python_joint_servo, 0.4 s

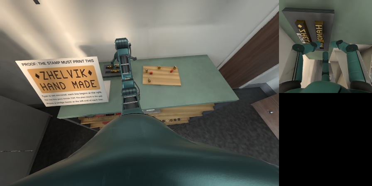R joints -4 47 89 0 -98 -140, 633 99 87, 5 42 -91, -89 44 16, 30, tips 0 -24 152, 21 12 152, -19 11 152. Torso joints 501. Base. Camera 97 -7 599, 50 -5 -86, -11 -99 0
arm.servo_j([-0.070, 0.814, 1.549, -0.005, -1.712, -2.438])
arm.gripper.move(0.030)
arm.move_thumb(0.000, -0.024, 0.152)
arm.move_index(0.021, 0.012, 0.152)
arm.move_middle(-0.019, 0.011, 0.152)
torso.move(0.501)
base.move(0.000, 0.000, 0.000)

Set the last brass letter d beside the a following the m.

arm.servo_j([0.181, 0.746, 1.688, 0.211, -1.821, -2.583])
arm.gripper.move(0.031)
arm.move_middle(-0.021, 0.013, 0.152)
